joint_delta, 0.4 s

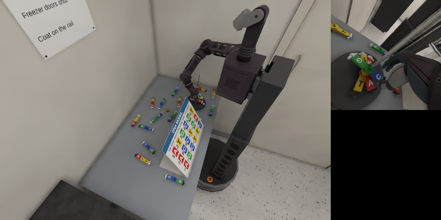R joints 79 25 -125 96 113 -66 -121, 318 -91 855, 0 0 -100, -100 1 0, 30, tips 13 18 104, 20 61 105, 5 61 105, -8 34 53, -18 33 47. Torso joints 760. Base. Camera -70 741 1752, 42 -50 -76, -80 -60 -5

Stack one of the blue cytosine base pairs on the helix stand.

R547446532530546483569499t500500500i500500500m500500500r500500502l500500502 B500500500
